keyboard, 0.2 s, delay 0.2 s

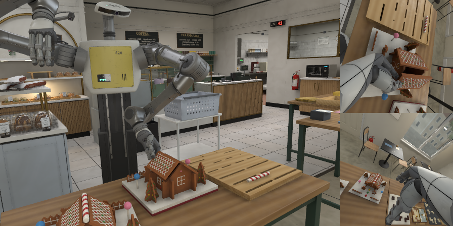R -389 -25 822, 0 100 0, 23 0 -97, 104, tips 9 -10 133, 25 112 135, 7 113 135, -11 113 131. L -75 361 951, 13 33 -93, -48 -80 -35, 0, tips 17 -41 134, 19 -59 135, 7 -49 67, -11 -47 60. Base. Camera 1298, -1 19 98, 100 4 0

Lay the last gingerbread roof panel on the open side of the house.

L> d3 f4 w2
